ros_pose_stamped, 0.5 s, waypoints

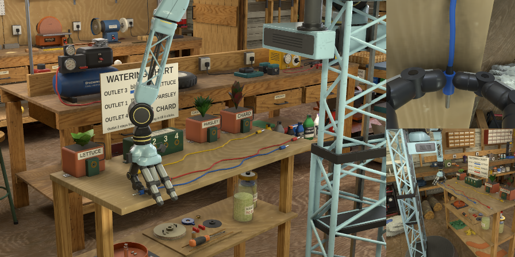R 238 636 8, -5 -1 -100, -94 -33 5, 6, tips 0 -17 156, 30 116 165, 0 12 158, -30 116 165. Base. Camera -1471 1229 735, 88 -40 -27, -41 -91 0
pose: {position: {x: 0.2379, y: 0.6360, z: 0.0080}, orientation: {x: 0.815, y: -0.580, z: -0.015, w: 0.018}}
gripper: {position: 0.0061}
thumb: {thumb_x: 0.0000, thumb_y: -0.0173, thumb_z: 0.1565}
index: {index_x: 0.0303, index_y: 0.1160, index_z: 0.1645}
middle: {middle_x: 0.0000, middle_y: 0.0121, middle_z: 0.1581}
ring: {ring_x: -0.0303, ring_y: 0.1160, ring_z: 0.1645}
base: {forward: 0.0000, left: 0.0000, turn_left: 0.000}

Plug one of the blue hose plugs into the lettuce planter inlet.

pose: {position: {x: 0.2536, y: 0.6435, z: 0.0607}, orientation: {x: 0.762, y: -0.644, z: -0.044, w: 0.048}}
gripper: {position: 0.0000}
thumb: {thumb_x: 0.0000, thumb_y: 0.0012, thumb_z: 0.1445}
index: {index_x: 0.0303, index_y: 0.1079, index_z: 0.1696}
middle: {middle_x: 0.0000, middle_y: -0.0171, middle_z: 0.1380}
ring: {ring_x: -0.0303, ring_y: 0.1079, ring_z: 0.1696}
base: {forward: 0.0005, left: 0.0000, turn_left: 0.001}
